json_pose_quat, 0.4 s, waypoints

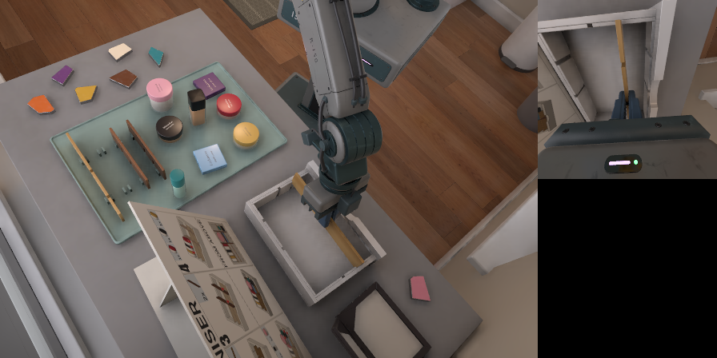R 572 293 67, 8 20 -98, -95 31 -2, 4. Camera 904 291 721, -44 -18 -88, -60 78 14
{"arm": {"position": [0.572, 0.293, 0.067], "rotation": [0.091, -0.584, 0.804, 0.056], "gripper": 0.004}}

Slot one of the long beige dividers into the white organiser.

{"arm": {"position": [0.570, 0.292, 0.055], "rotation": [0.088, -0.584, 0.805, 0.056], "gripper": 0.000}}
